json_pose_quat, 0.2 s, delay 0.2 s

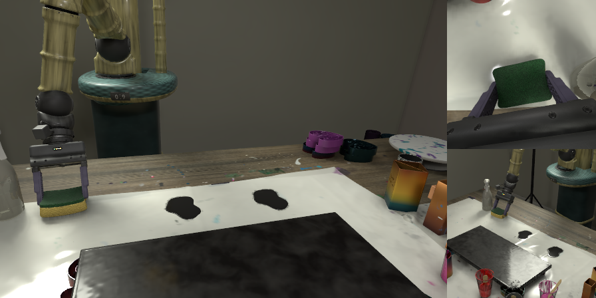R 581 -28 29, 54 15 -83, 27 -96 0, 79. Camera 1209 246 402, -92 13 -38, 12 99 4
{"arm": {"position": [0.581, -0.028, 0.029], "rotation": [0.041, -0.947, -0.131, -0.291], "gripper": 0.079}}

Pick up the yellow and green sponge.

{"arm": {"position": [0.578, 0.042, 0.056], "rotation": [0.045, -0.943, -0.155, -0.289]}}
